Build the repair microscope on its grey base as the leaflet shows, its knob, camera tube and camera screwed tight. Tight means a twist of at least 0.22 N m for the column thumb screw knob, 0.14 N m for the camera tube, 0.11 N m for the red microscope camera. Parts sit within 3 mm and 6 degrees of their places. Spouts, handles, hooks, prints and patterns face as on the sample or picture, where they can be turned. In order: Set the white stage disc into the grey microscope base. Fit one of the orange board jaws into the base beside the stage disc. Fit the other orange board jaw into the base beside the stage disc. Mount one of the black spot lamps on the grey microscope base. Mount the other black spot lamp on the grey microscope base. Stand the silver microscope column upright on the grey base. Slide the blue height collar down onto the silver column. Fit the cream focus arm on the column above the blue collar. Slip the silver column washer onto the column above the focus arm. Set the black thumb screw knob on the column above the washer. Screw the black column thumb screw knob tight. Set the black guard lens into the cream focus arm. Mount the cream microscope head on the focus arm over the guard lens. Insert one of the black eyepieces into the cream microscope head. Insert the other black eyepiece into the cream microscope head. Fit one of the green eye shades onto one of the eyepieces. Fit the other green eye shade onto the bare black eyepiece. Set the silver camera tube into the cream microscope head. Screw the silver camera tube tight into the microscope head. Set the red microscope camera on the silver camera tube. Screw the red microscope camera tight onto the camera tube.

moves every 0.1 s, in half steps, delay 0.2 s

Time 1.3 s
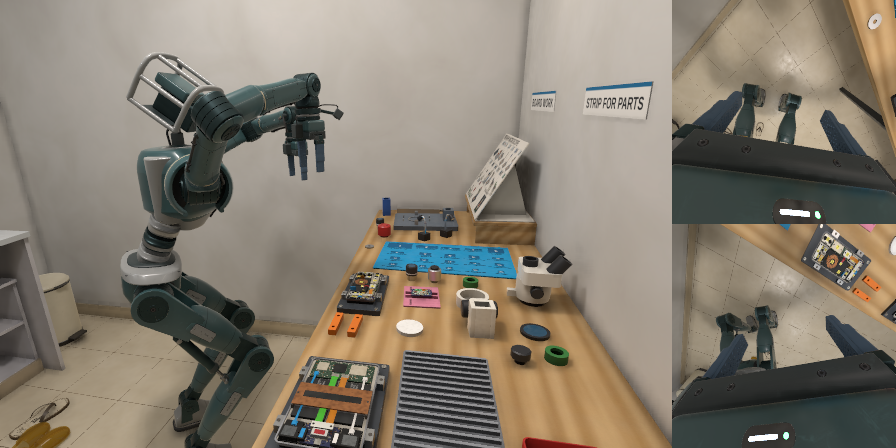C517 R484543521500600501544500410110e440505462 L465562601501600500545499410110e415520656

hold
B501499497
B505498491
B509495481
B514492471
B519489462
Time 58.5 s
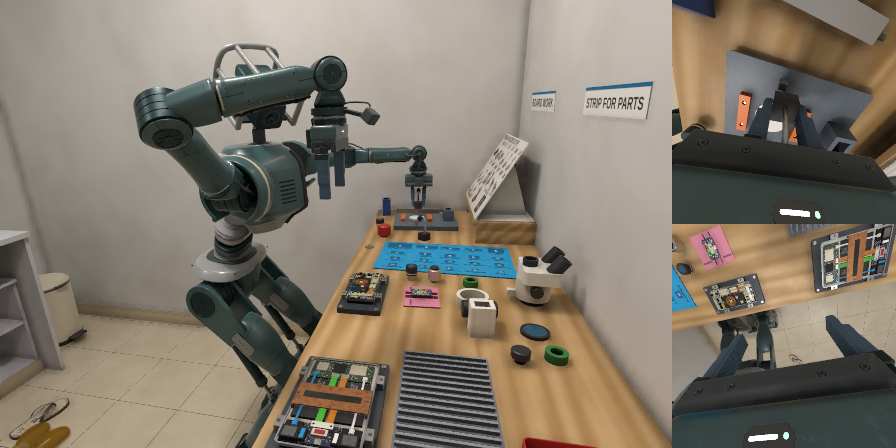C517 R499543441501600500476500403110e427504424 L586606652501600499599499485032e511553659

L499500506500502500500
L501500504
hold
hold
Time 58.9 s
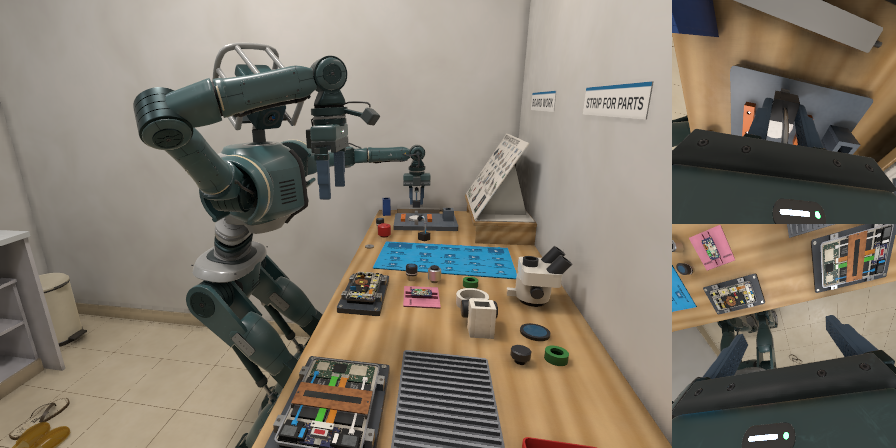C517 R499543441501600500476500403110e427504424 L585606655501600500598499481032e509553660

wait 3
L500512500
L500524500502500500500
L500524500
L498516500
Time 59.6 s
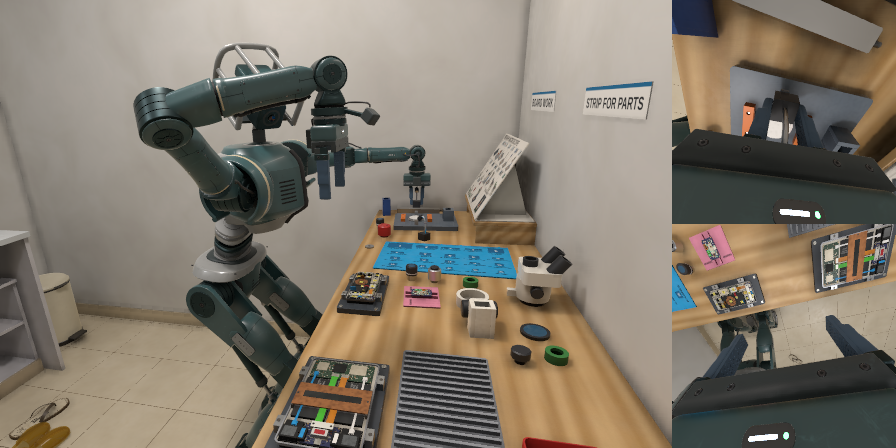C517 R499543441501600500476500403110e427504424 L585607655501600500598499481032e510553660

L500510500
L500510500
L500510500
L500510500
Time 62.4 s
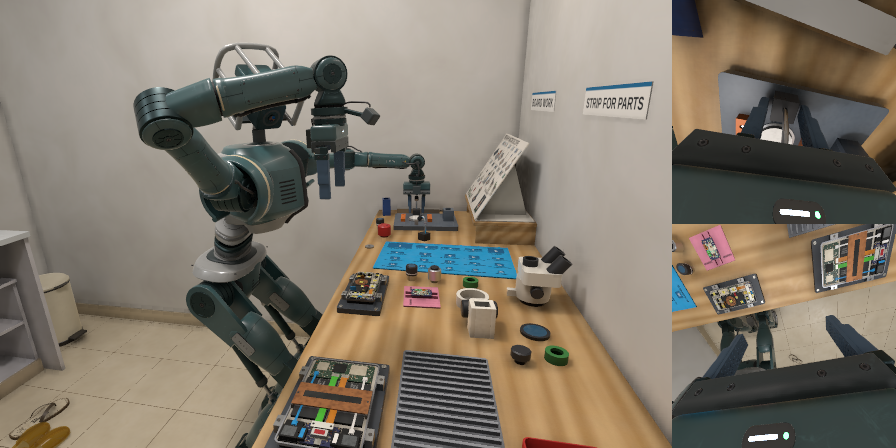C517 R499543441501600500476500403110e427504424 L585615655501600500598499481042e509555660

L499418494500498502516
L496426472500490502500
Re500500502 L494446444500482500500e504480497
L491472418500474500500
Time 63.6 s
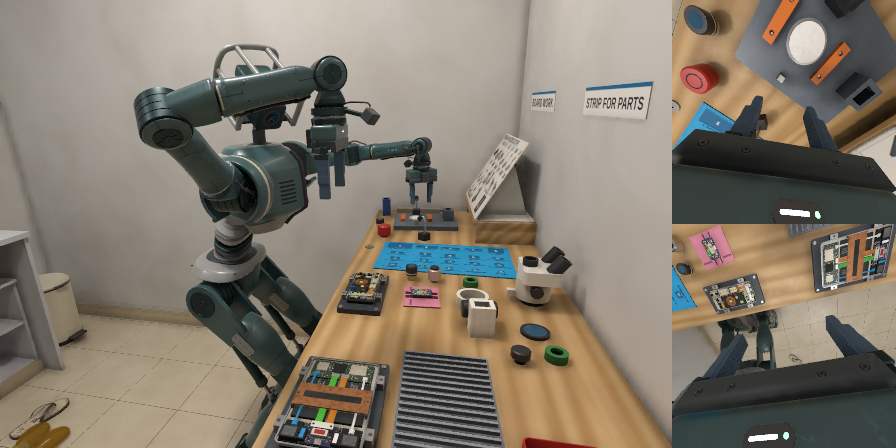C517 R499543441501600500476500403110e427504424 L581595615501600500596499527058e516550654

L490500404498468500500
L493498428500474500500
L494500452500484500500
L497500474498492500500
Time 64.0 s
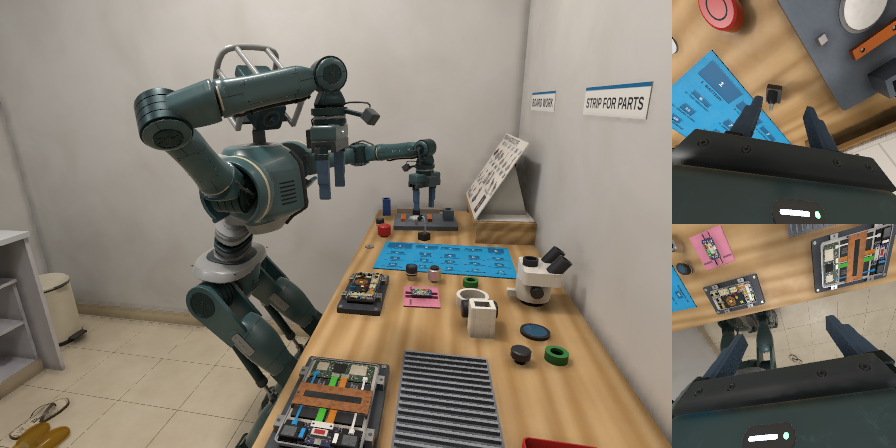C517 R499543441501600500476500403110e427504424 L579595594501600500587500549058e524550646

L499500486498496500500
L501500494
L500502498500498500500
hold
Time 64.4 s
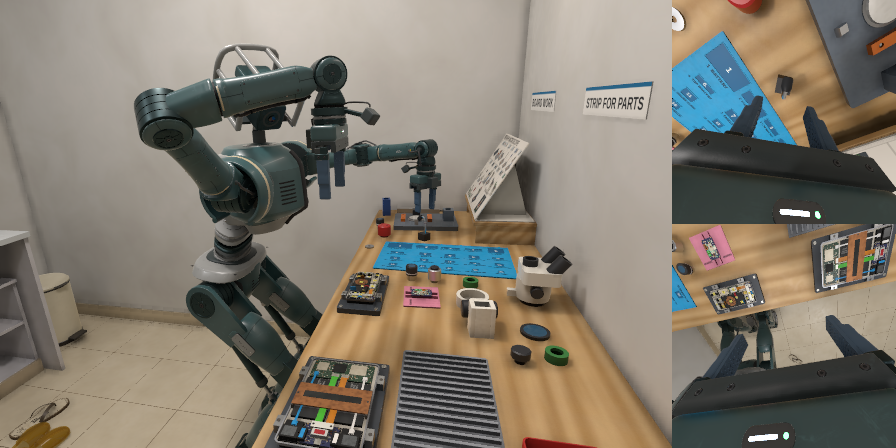C517 R499543441501600500476500403110e427504424 L579595589500600499584500554058e526550643

L500500500
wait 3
L500518502
L498538502500502500500
L498556502
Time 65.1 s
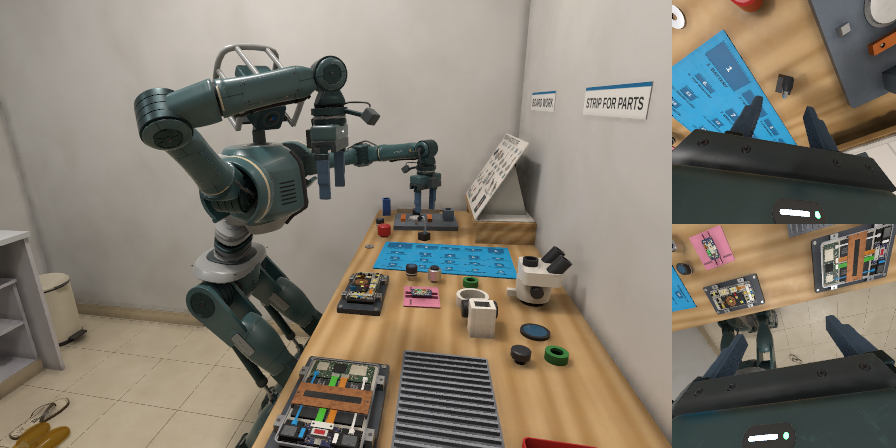C517 R499543441501600500476500403110e427504424 L579595588500600499584500555058e527550642

L500560502
L500562500
L500560500
L500554500
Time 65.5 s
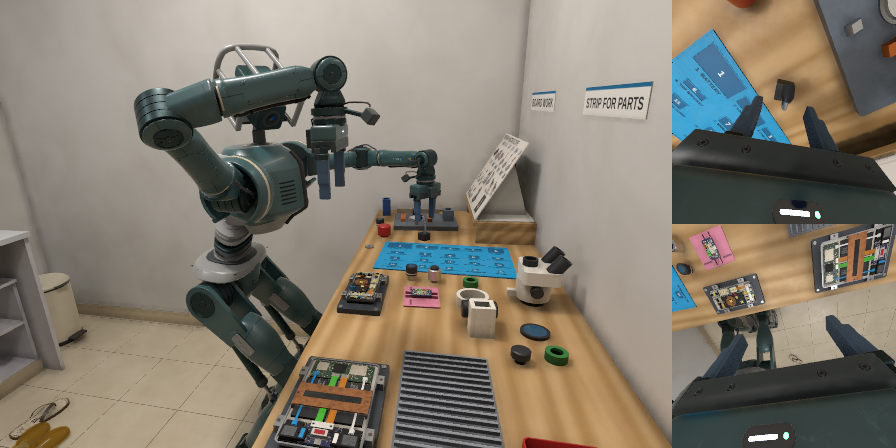C517 R499543441501600500476500403110e427504424 L579605589500600499584500554058e526554643

L500546500
L500534500
L500524500
L500514500
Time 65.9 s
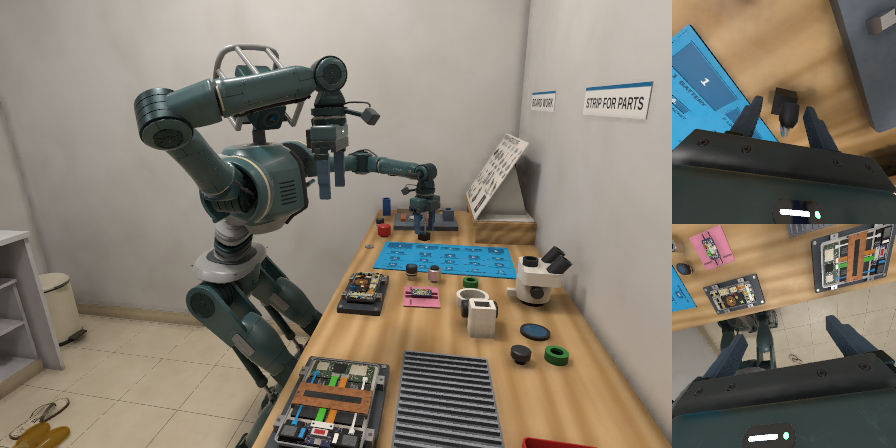C517 R499543441501600500476500403110e427504424 L579617589500600499584500554058e526558643

hold
hold
hold
hold
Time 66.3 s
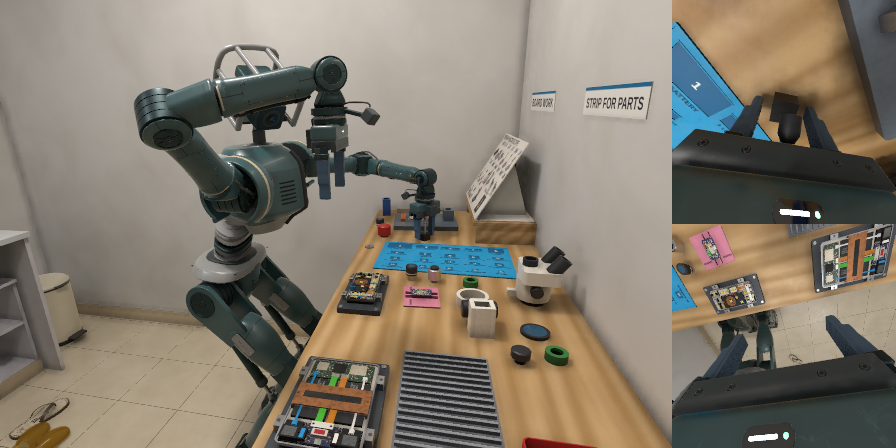C517 R499543441501600500476500403110e427504424 L579620589500600499584500554058e526559642

L500500500500500500460
L500500500500500500460
L500500500500500500460
L500500500500500500460
L500500500500500500462
hold
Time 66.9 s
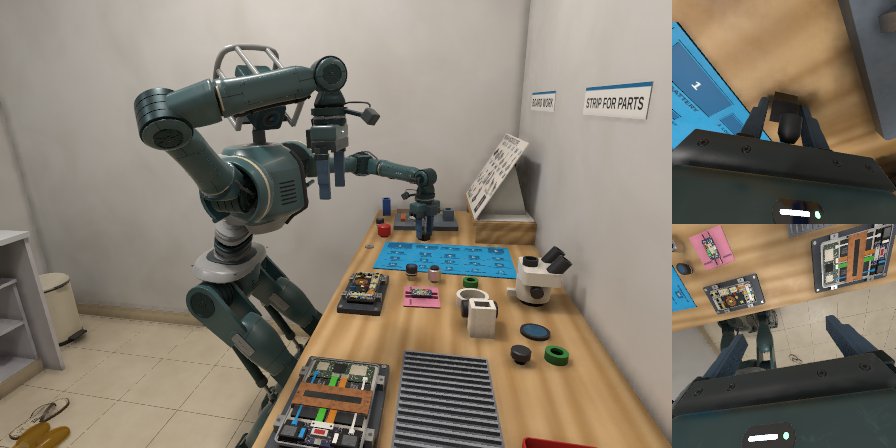C517 R499543441501600500476500403110e427504424 L579620589500600499584500554038e526559642

hold
hold
L500480500
L500460502500502500500
L501448514500510500500
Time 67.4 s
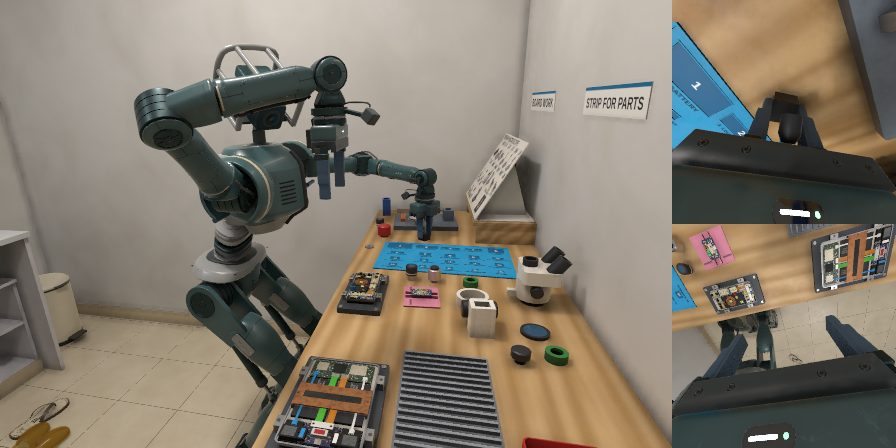C517 R499543441501600500476500403110e427504424 L579620589500600499584500554032e526559642

L500452529500520500500
L501466543500528500500
L498484551500534500500
L499492555500538500500
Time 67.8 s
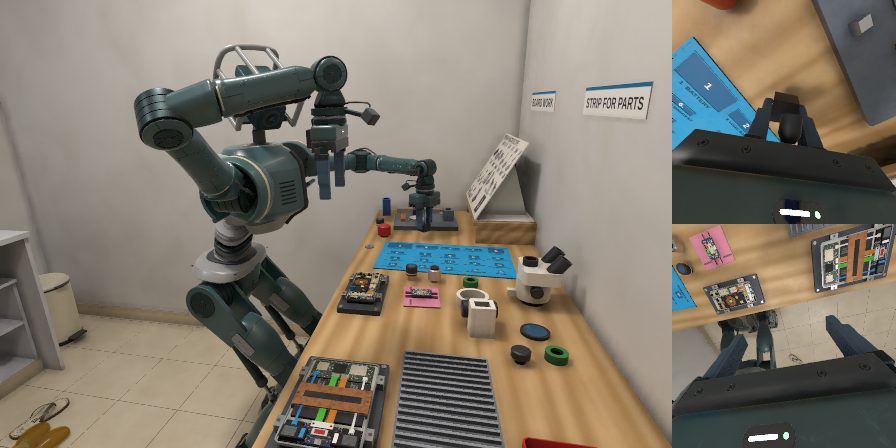C517 R499543441501600500476500403110e427504424 L579611592501600499588500548032e525556645

L500492557500540500500
L500492557502538500500e479486525
L500494557502538500500
L500494557500538502500
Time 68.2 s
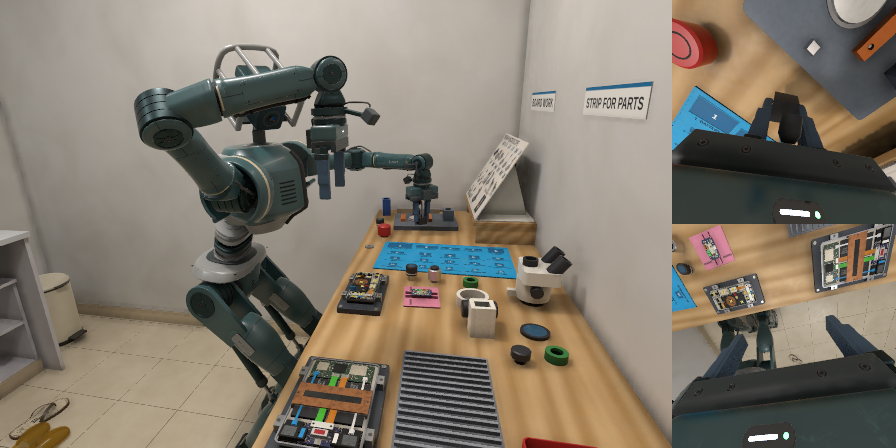C517 R499543441501600500476500403110e427504424 L579608603501600499597499523032e520555651

L499494555500538502500
L500494547500532500500
L500494537500524500500
L501496522500516500500
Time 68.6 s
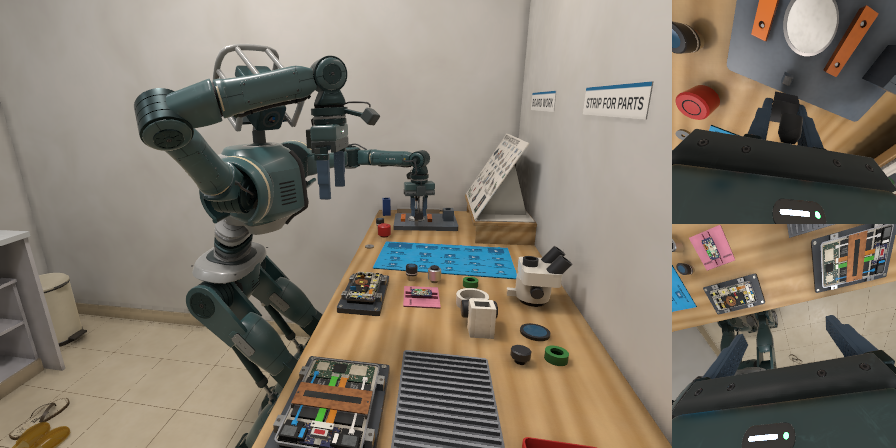C517 R499543441501600500476500403110e427505425 L578607615500600500600500495032e515553655

L500498512500510500500
L501500506
L501500504500502500500
hold
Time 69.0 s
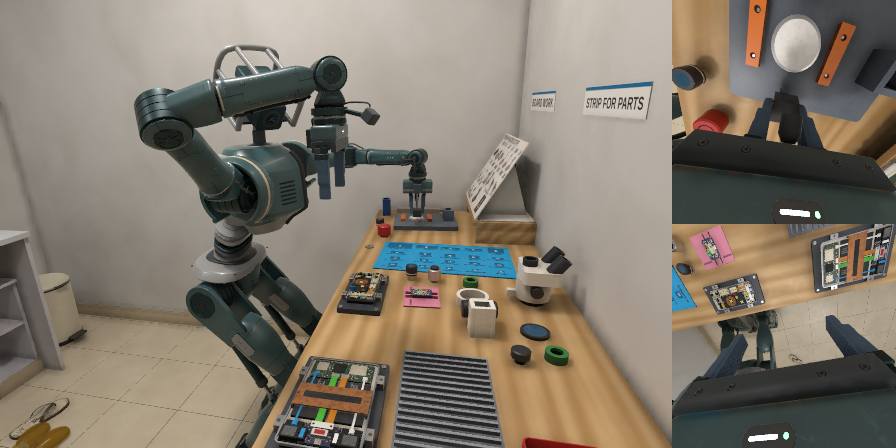C517 R499543441501600500476500403110e427505425 L578606621501600500598499482032e512553657

hold
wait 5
L500500498
hold
hold
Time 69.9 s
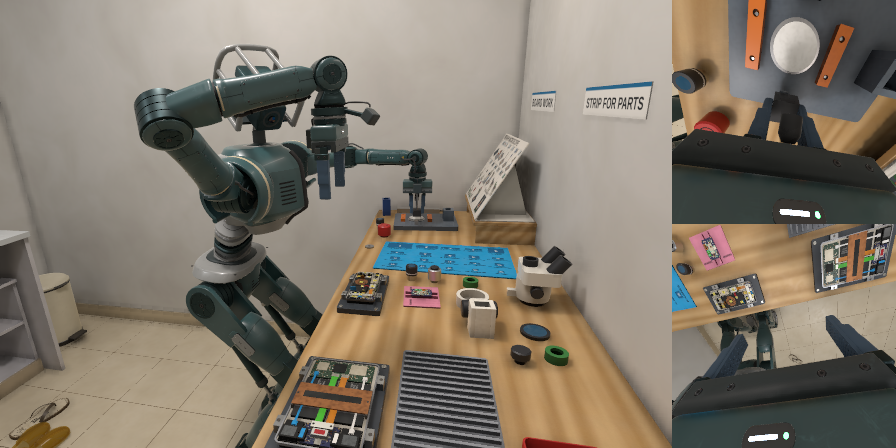C517 R499543441501600500476500403110e427505425 L578606621501600500598499481032e512553657

hold
L498512500
L498522498
L498522500
L500514500
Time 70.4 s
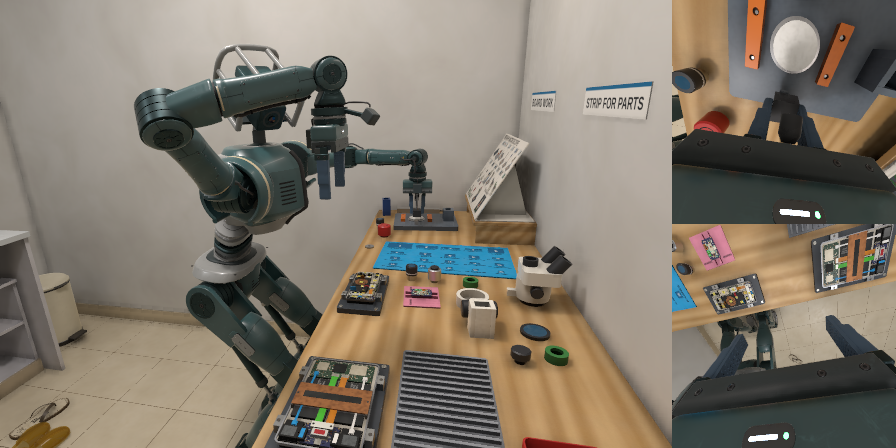C517 R499543441501600500476500403110e427505425 L578607621501600500598499481032e512553657

L500510500
L500510500
L500510500
L500510500
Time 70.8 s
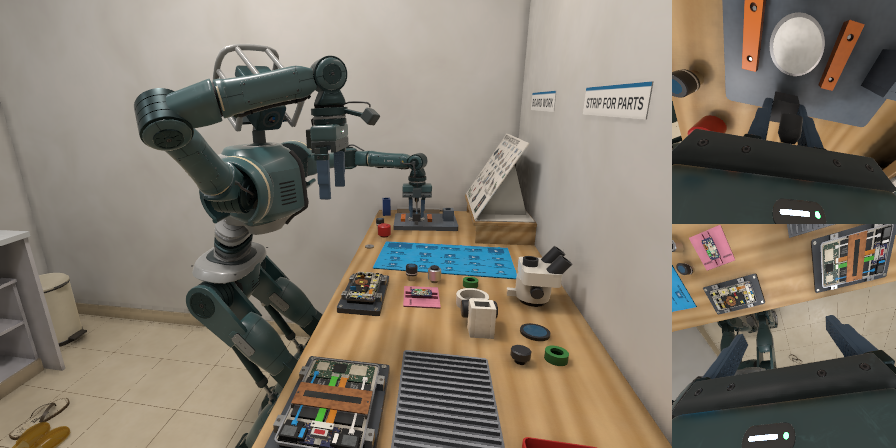C517 R499543441501600500476500403110e427505425 L578611621501600500598499481032e512554658

L500508498
hold
hold
L500512498
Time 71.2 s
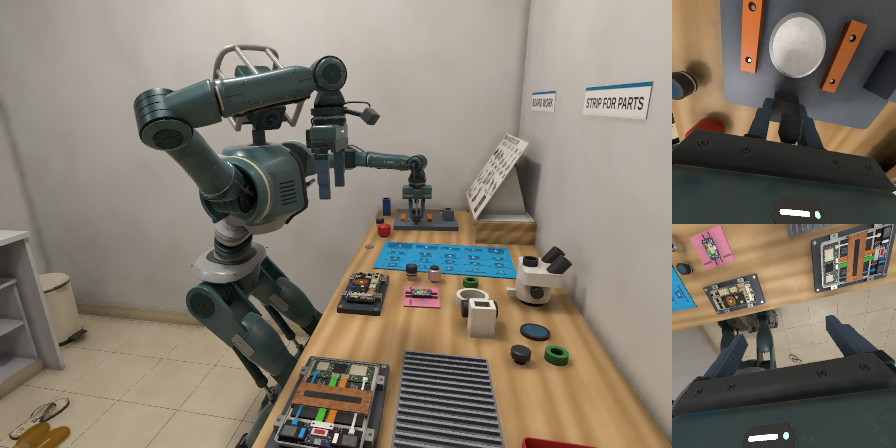C517 R499543441501600500476500403110e427505425 L578612621501600500598499481032e512554658

L500518498
L500522498
L500524498
L500526498
L500524498
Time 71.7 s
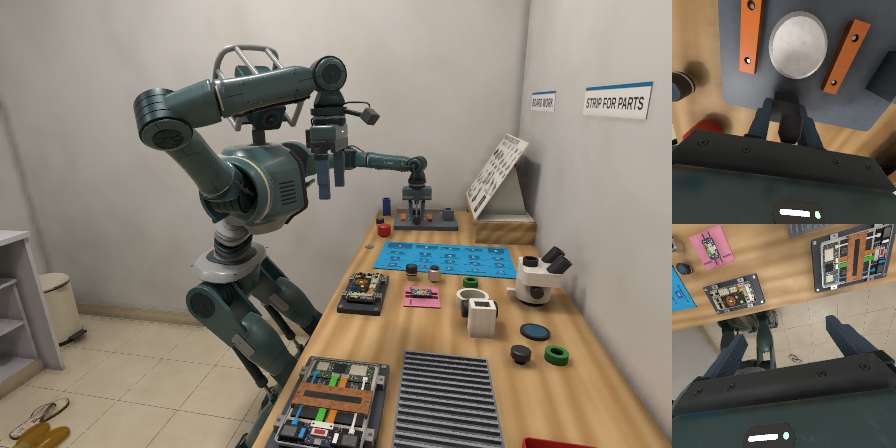C517 R499543441501600500476500403110e427505425 L578614621501600500598499481032e512555657

L500520498
hold
hold
L500510498
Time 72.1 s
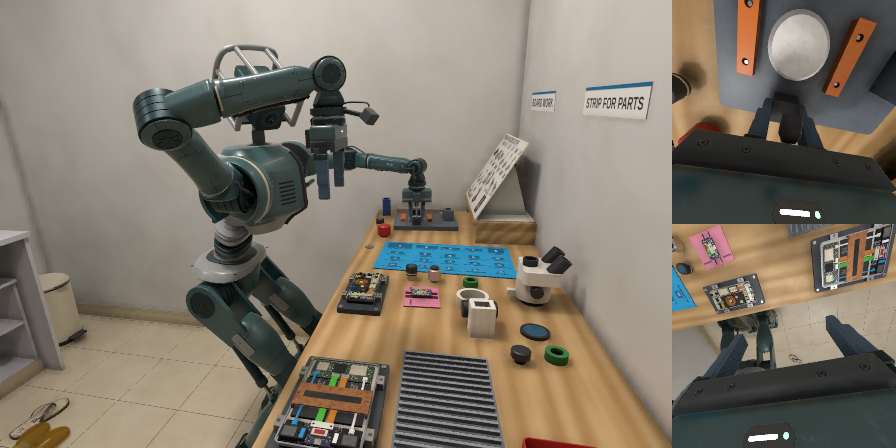C517 R499543441501600500476500403110e427505425 L578615621501600500598499481032e512555657

L500504498500502502510
L500500498
hold
hold
hold
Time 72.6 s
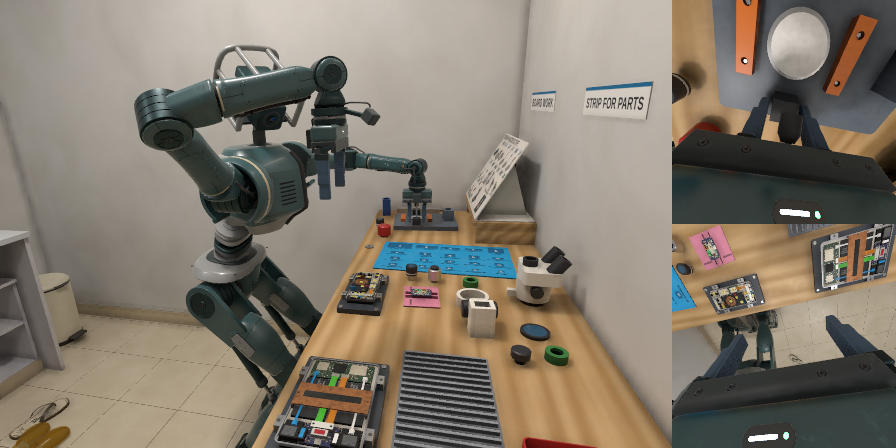C517 R499543441500600500476500403110e427505425 L578615621500600500598500481042e512555657

hold
L500480500
L500458500498498498500
L500434500
L500420502500500500500
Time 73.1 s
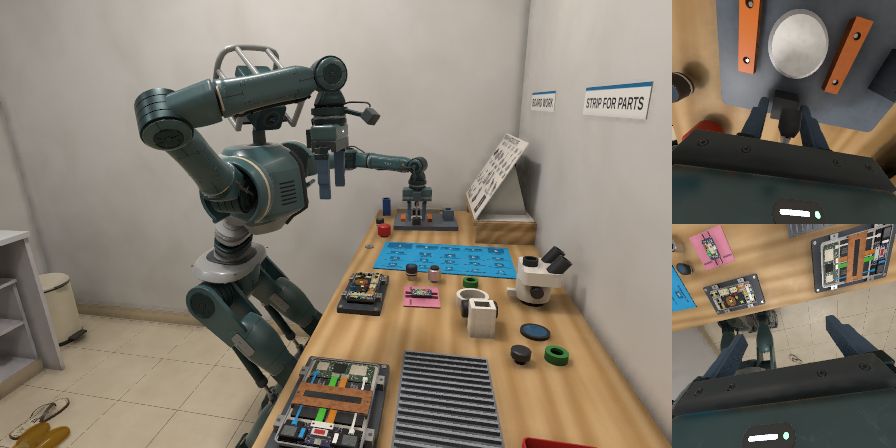C517 R499543441501600500476500403110e427505425 L578613621500600500598500481042e512555657

L500410500
L500412500
L500428500
L500450500
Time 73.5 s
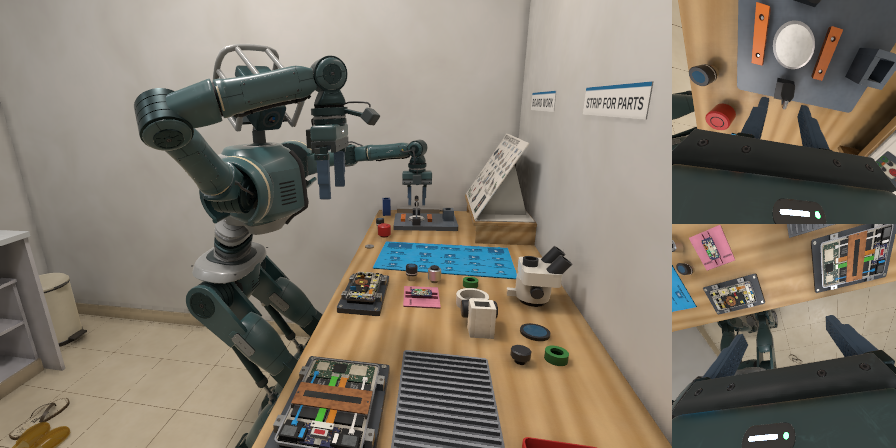C517 R499543441501600500476500403110e427505425 L578595621501600499598499481042e512551658

L500474500
hold
hold
hold
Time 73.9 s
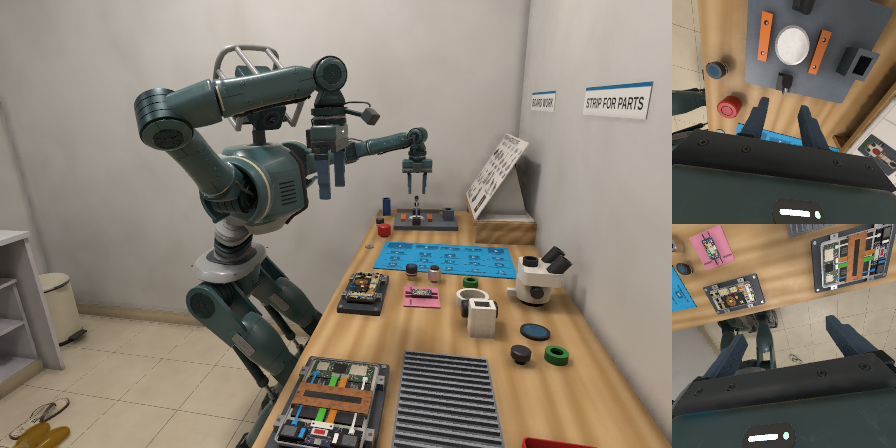C517 R499543441501600500476500403110e427505425 L578586621501600500598499481042e513548657

hold
B501500500
B509500500
B524500500
B540499500
B551499500
B555500500
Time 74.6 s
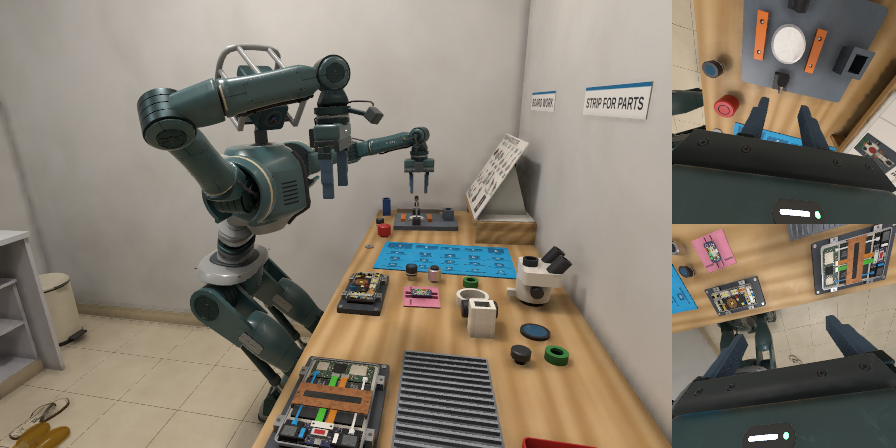C517 R503543440501600500476500403110e431505424 L581586620501600499598499481042e517548656

B553500500
B545500500
B531500500
B514500500
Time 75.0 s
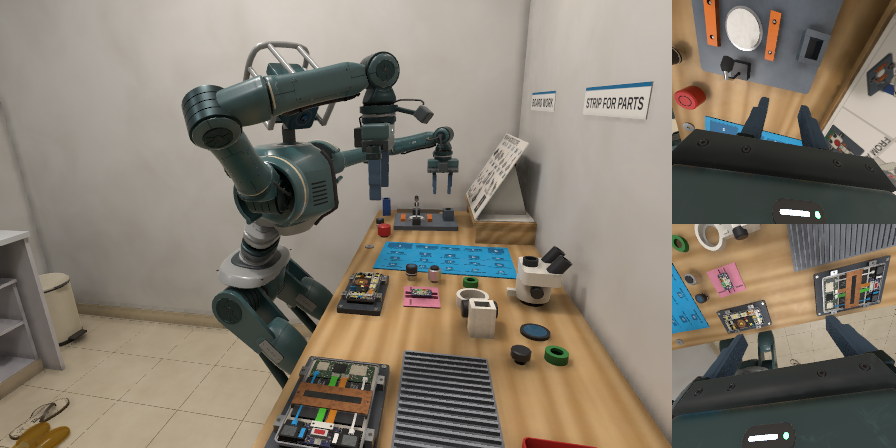C517 R525543434500600500476500403110e452505418 L603587615501600500598499481042e539548650

hold
hold
hold
hold
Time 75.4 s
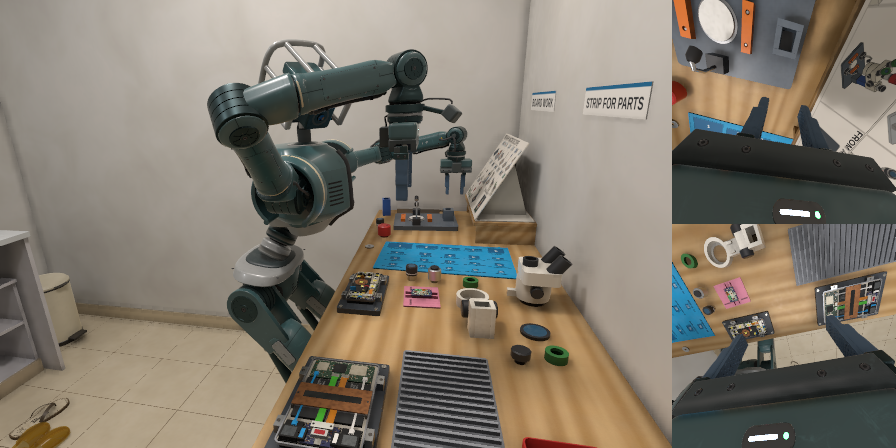C517 R533543432500600500476500403110e461505416 L612587612501600500598499481042e547548648

hold
hold
L496506519503488504540
L494510538506478507540
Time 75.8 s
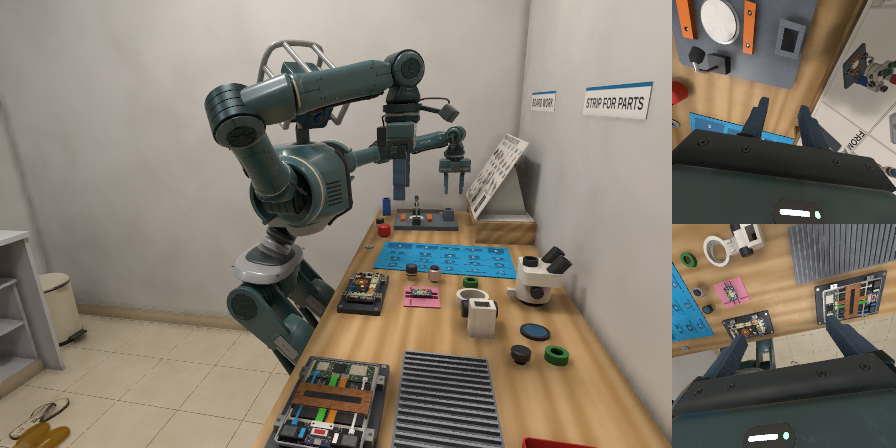C517 R532543432501600500476500403110e460505416 L611586613501600500598499481042e546548648

L490514549506470511540
L488516551506468511536
L489516555508466511500
L490516557510466510500
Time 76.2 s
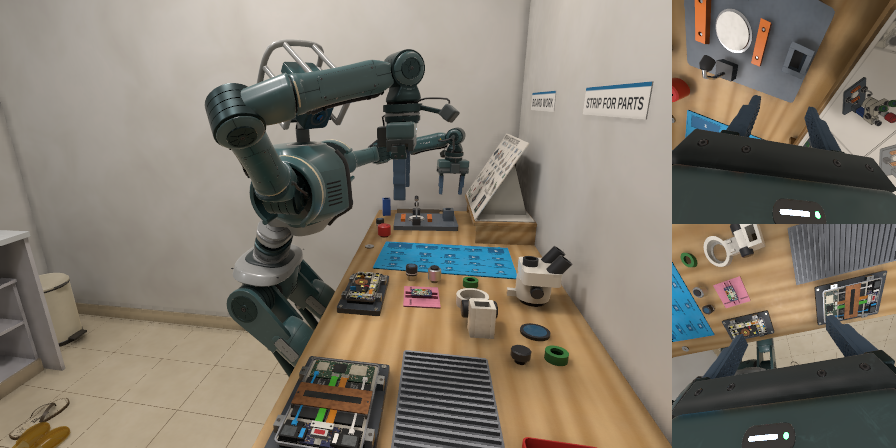C517 R533543432501600500476500403110e460505416 L609589620495600503600505498067e545549649

L489516555510466510500
L489516555510468510500
L489516555512468510500
L489516555514468509500
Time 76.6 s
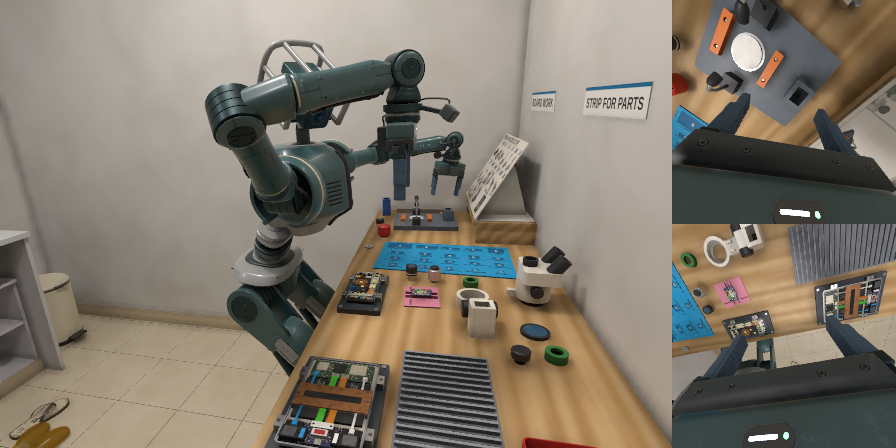C517 R533543432501600500476500403110e460505416 L607592632486599507597512523090e544550650

L489516553514468509500
L491514553514468509500
L491514555514468507500
L489514555516468507500
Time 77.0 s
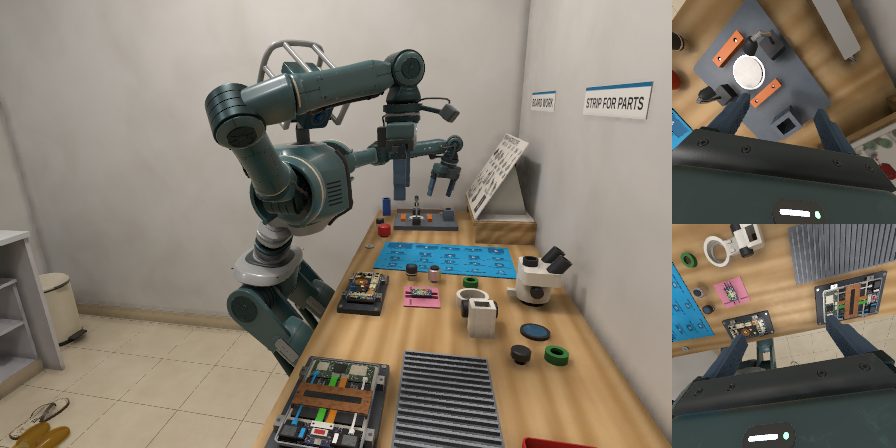C517 R533543432501600500476500403110e460505416 L605595644477597511587516546090e544550650

L489516555518468507500
L491516553518468507500
L491514555518470507500
L489514555518470507500
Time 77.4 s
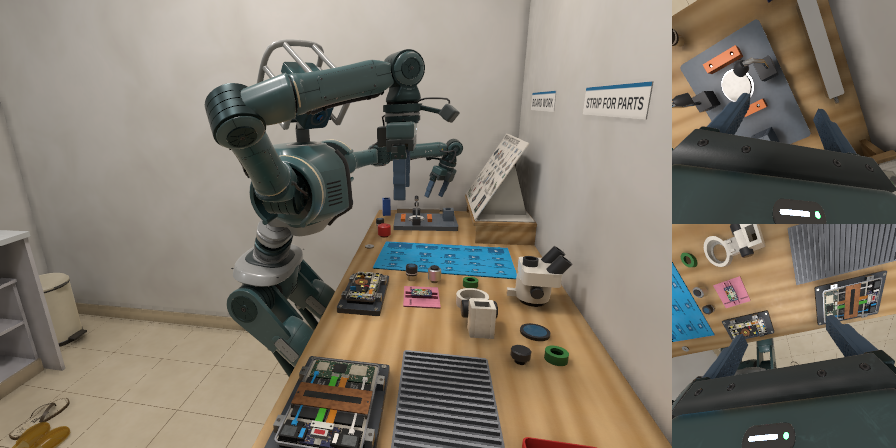C517 R533543432501600500476500403110e460505416 L602599655468594515573514567090e545551650

L489514555520470506500
L491514553519472504500
L493512544517476503500
L495508534513482503500
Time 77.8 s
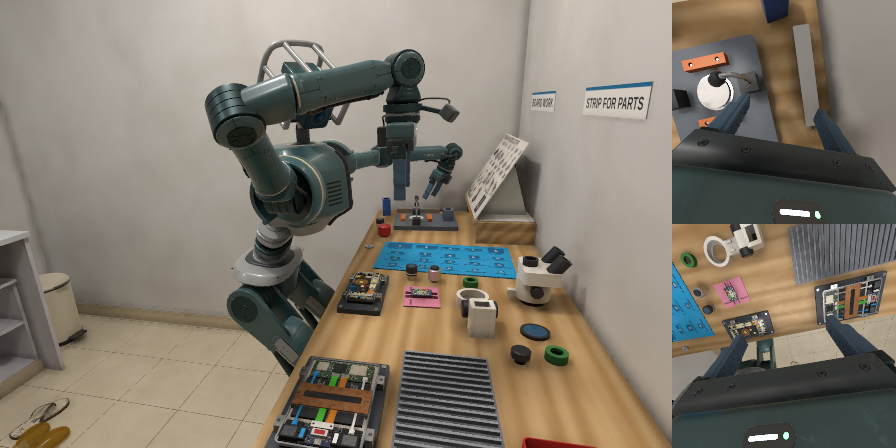C517 R533543432501600500476500403110e460505416 L600602667460590519555507583090e547552648

L496506521509488502500
L499504513506494501500
hold
L498500502
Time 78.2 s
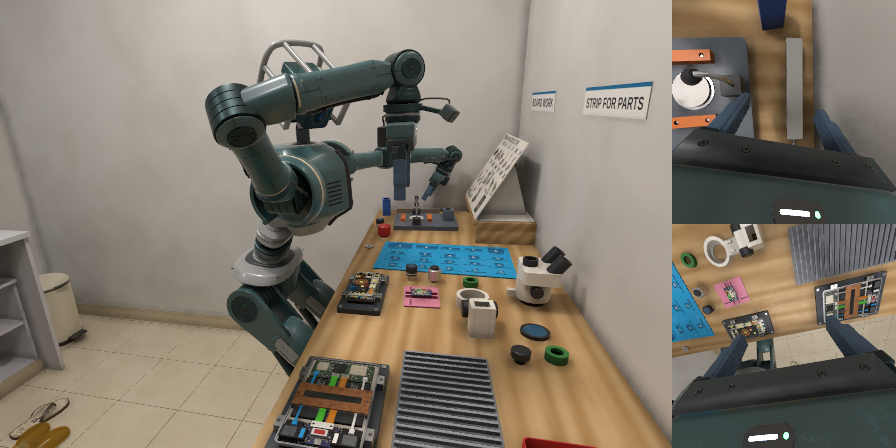C517 R533543432501600500476500403110e460505416 L599604673456587521545501589090e550553645

L500500500500500500500
hold
L500500500
hold
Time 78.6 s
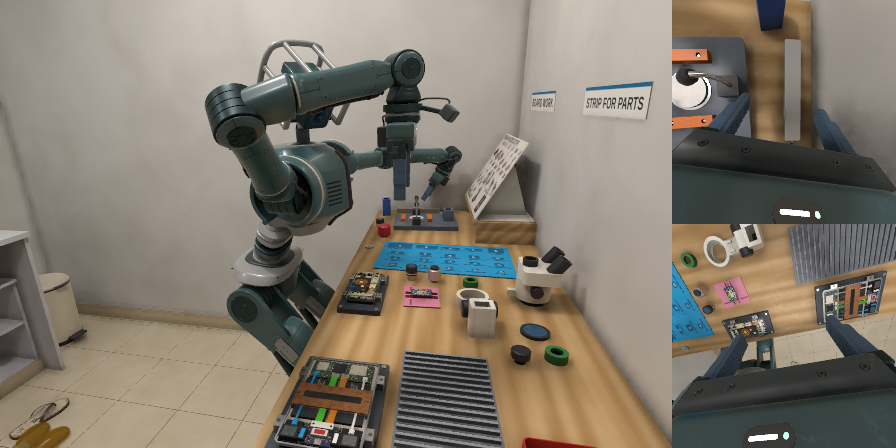C517 R533543432501600500476500403110e460505416 L599604674455587522544500590090e550553645

L498504502500500500488
L493518506
L486536511
L479550515
L475556516
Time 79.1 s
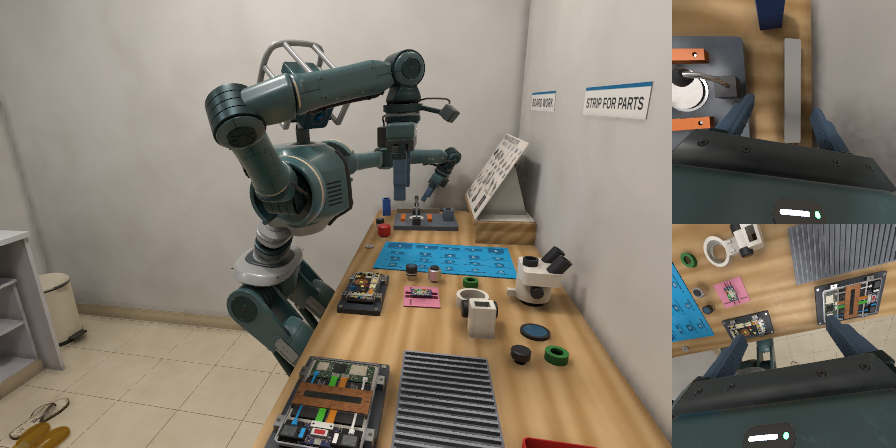C517 R533543432501600500476500403110e460505416 L598606675455587522544500590078e550554645

L472552514
L476544511
L484534510
L489524506
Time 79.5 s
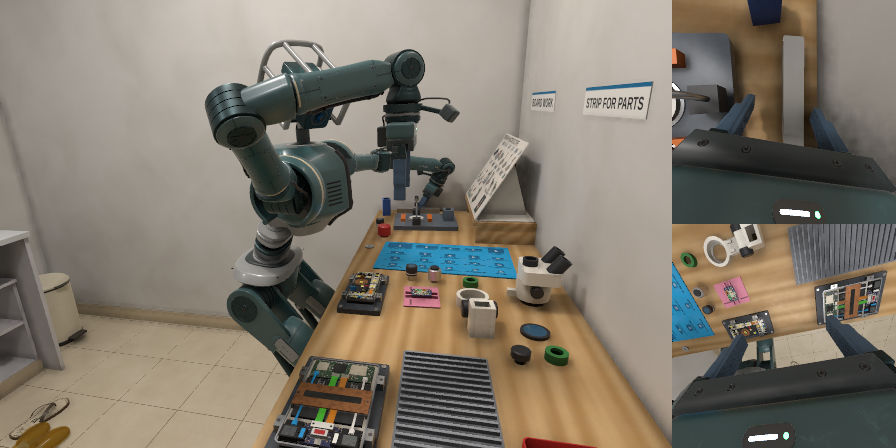C517 R533543432501600500476500403110e460505416 L592617678455587522544500590078e545557649

L493514504
hold
hold
hold
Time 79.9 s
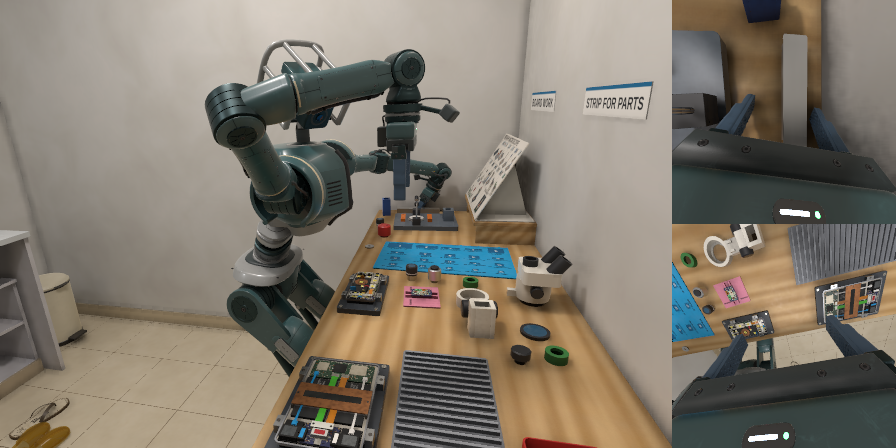C517 R533543432501600500476500403110e460505416 L590622679455587522544500590078e543559650

hold
hold
L500498502
hold
L500500500
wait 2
L500500500500500498460
L500500500500500500460
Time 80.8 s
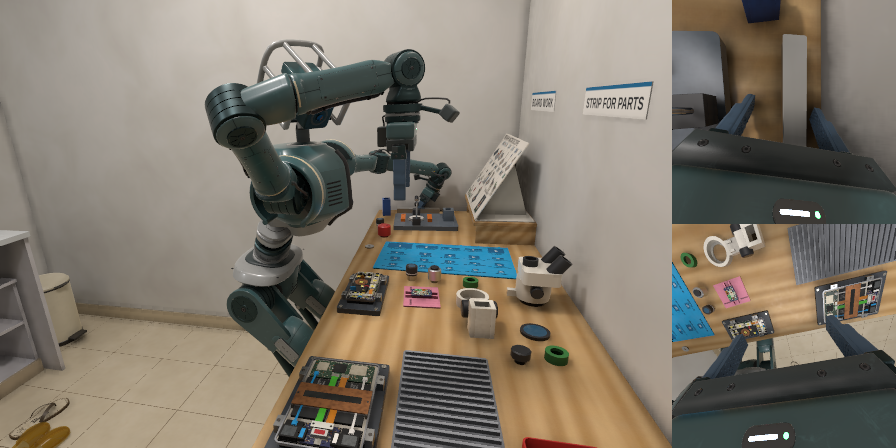C517 R533543432501600500476500403110e460505416 L590621679456587522544500590078e543559650

L500500500500500500460
L500500500500500500460
L500500500500500500460
L500500500500500500460
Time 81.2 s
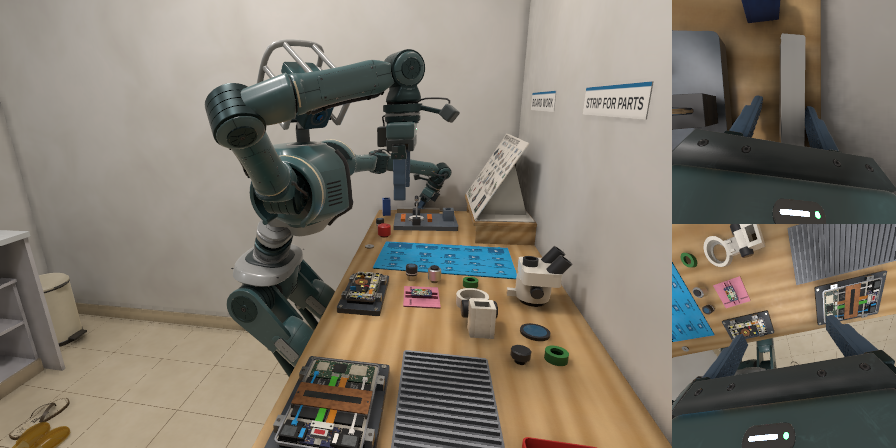C517 R533543432501600500476500403110e460505416 L590621679456587522544500590054e543559651

L500500498498500500460
hold
hold
hold
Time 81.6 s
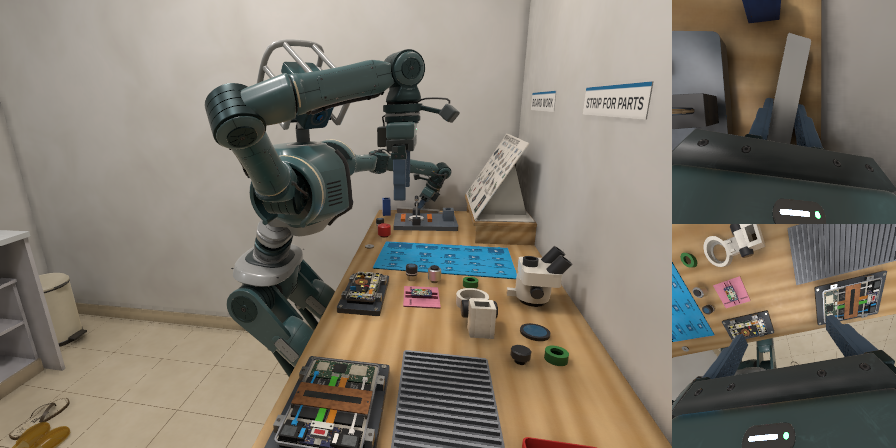C517 R533543432501600500476500403110e460505416 L590621679456587521544500590030e543559651

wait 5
L500482500
L500460500500500498500
L502438498500498492500
L501426496499498484500
L505430495494498473500
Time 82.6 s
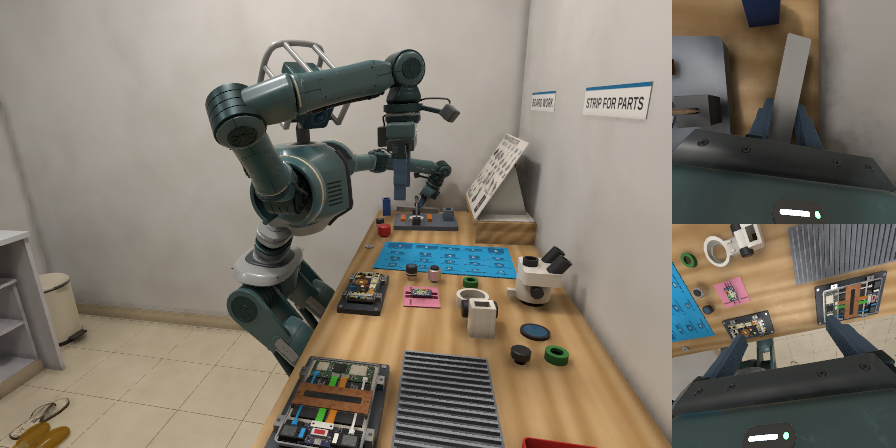C517 R533543432500600500476500403110e460505416 L590618679456587521544500590030e542557651

L507440496493496467500
L509446496492496463500
L509446496492496463500
L511446492490494463500
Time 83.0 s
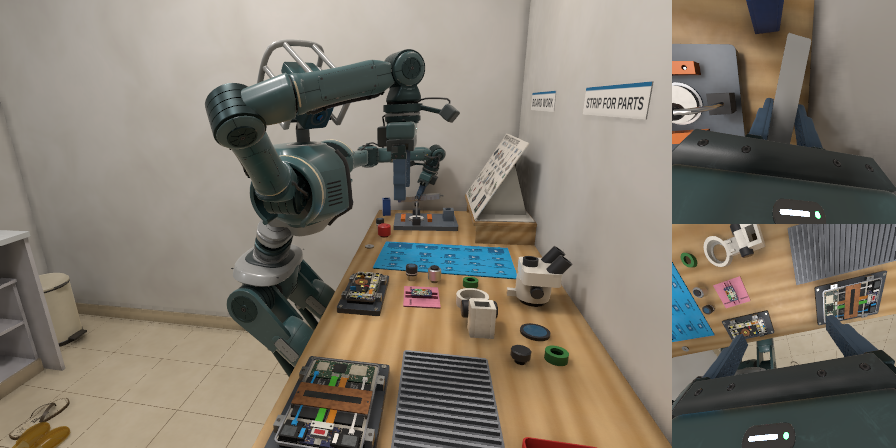C517 R533543432500600500476500403110e460505416 L591604678472594518542495591030e532552658

L513448485490494463500
L517452476490496463500
L520456467490496463500
L522464459488496464500
